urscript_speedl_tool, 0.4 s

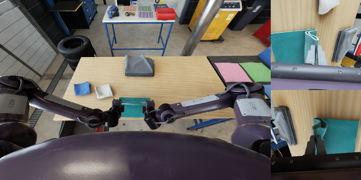R 88 601 256, 2 71 70, -1 70 -71, 5. L -110 599 264, 2 71 70, 2 -70 71, 5. Base. Head 0 58. Camera 1503, 0 85 53, 100 0 0

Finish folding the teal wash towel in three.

speedl(in_tool([0.001, 0.039, -0.005, 0.07, 0.00, 0.01]), a=5) # right
rq_move(246) # right
speedl(in_tool([-0.001, -0.040, -0.005, -0.06, 0.00, 0.01]), a=5) # left
rq_move(241) # left
set_base([0.000, 0.000, 0.000])
set_head([0.00, 0.00])
